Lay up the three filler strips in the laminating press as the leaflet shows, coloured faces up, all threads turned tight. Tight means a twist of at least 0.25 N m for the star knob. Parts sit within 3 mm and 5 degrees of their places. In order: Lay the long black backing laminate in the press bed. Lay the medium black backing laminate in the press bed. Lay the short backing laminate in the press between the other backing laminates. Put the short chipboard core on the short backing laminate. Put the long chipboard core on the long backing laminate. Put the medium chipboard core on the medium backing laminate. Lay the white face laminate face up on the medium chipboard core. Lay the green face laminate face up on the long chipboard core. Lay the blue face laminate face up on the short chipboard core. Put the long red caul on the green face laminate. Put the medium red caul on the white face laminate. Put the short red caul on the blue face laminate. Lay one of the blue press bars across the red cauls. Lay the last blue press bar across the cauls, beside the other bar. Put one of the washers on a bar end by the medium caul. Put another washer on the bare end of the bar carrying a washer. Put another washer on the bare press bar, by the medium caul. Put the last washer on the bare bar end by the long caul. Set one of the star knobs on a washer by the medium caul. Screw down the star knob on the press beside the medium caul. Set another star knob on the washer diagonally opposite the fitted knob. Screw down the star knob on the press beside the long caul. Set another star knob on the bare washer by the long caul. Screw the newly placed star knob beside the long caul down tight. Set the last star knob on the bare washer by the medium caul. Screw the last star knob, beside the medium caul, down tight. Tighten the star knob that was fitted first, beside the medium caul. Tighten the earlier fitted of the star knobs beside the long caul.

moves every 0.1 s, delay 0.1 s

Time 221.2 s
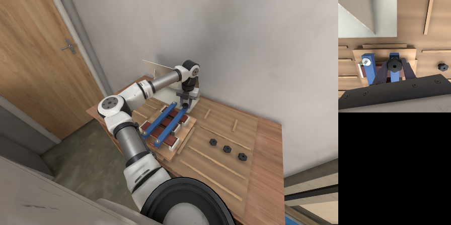C546 R522617375500600500585500447037e453571319

R500500499500519500500
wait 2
R499500499500500500500
R499500499500500500516
hold
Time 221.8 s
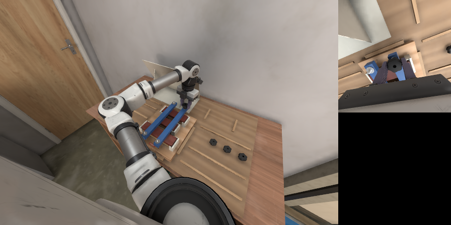C546 R522617375500600500575500433037e453571319

hold
hold
hold
hold
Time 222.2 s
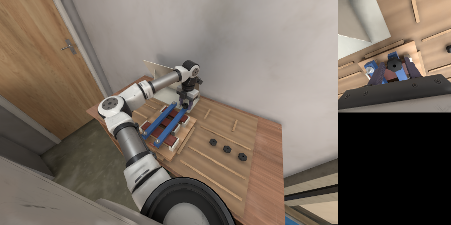C546 R522617375500600500575500434053e453571319

hold
hold
R500489500
R501478499500498501500
R506476492500485501500
